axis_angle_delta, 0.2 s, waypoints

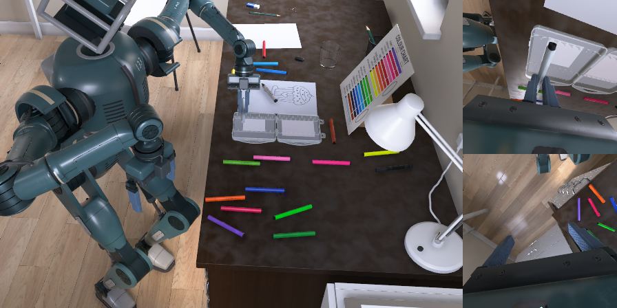R 400 -221 1064, -1 -1 -100, 0 100 -1, 110. L 262 393 834, 23 -37 -90, 85 53 1, 11. Base. Camera 972 -772 1937, -39 60 -70, 83 55 1

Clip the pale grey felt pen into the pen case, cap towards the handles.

right position: 0.0 0.0 0.0
left position: -0.5 0.1 -0.6; rotation: 0.12 0.19 -0.97 1.4; gripper: 0.7
